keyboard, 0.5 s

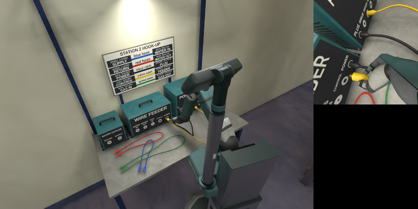R 19 1007 1097, -83 42 37, 55 70 46, 8, tips 16 31 124, 15 62 125, 6 45 62. Base. Camera 1977, -6 59 80, 100 10 0

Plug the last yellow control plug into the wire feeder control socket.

> a54 f40 w11 k10 e8 j5 x8
